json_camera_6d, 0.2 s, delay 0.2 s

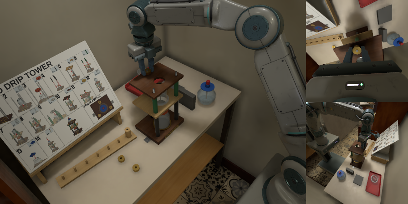R -22 -119 915, 7 71 70, 83 -43 36, 26. Camera 844, -7 -71 -70
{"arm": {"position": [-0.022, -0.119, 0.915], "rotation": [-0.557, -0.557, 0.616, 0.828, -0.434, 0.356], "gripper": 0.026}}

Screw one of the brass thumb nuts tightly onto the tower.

{"arm": {"position": [-0.022, -0.119, 0.914], "rotation": [0.331, -0.682, 0.653, 0.941, 0.188, -0.281], "gripper": 0.000}}
